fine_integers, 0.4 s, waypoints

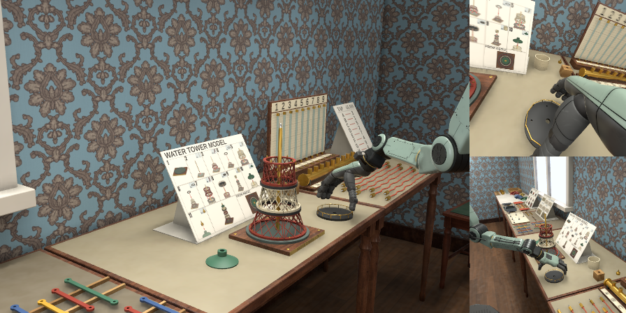R 627 -297 815, 13 31 -94, 91 -41 -1, 115, tips 19 -25 141, 27 138 141, 5 137 143, -16 138 139. Base. Camera -58 1256 1348, 57 -79 -22, -81 -59 1
62687,-29731,81490,-24532,-15854,-4136,11520,1941,-2509,14076,2727,13759,14137,523,13736,14272,-1618,13814,13851,0,0,0

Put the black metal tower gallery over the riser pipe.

63322,-29857,78440,-24637,-15936,-4200,11520,1949,-2545,14069,2725,13782,14127,524,13750,14276,-1622,13810,13856,-5,0,0
